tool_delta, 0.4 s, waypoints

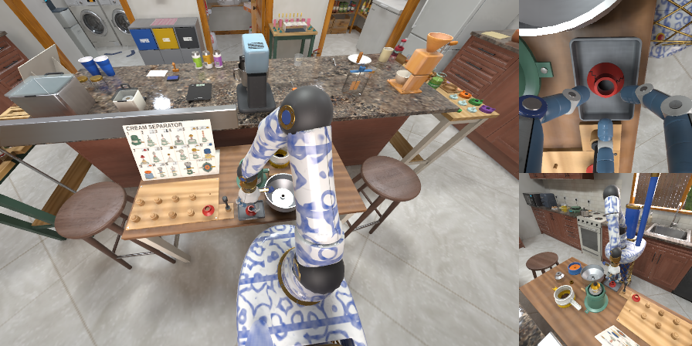R -41 735 354, 0 100 -1, -40 0 -91, 39, tips 0 -28 147, 24 13 147, -24 14 147. Base. Head -6 54. Camera 800, 0 81 59, 100 0 0

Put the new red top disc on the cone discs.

R467518414500500516520t500491500i509505500m492505499 B500500500
